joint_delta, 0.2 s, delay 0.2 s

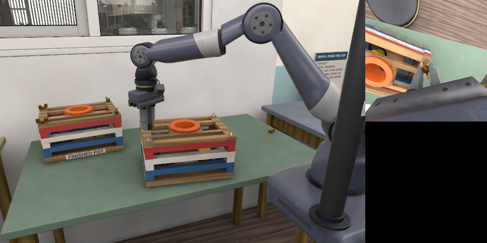R joints -56 48 52 0 80 26, 380 484 226, 0 0 -100, -51 86 0, 17. Torso joints 499. Base. Camera -453 674 549, 88 -33 -34, -35 -94 0

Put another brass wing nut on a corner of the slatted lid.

R499504504500493501496 B500500500
